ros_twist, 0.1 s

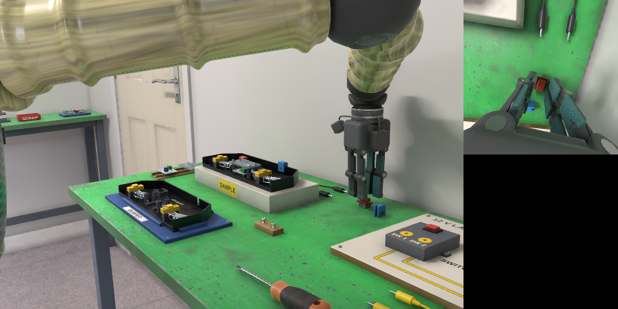R 858 -196 43, 0 0 -100, 99 -16 0, 27. Camera 107 -867 350, 52 83 -22, 84 -54 -4

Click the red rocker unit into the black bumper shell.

twist: {linear: {x: 0.001, y: 0.006, z: -0.024}, angular: {x: 0.00, y: 0.00, z: 0.00}}
gripper: {position: 0.027}
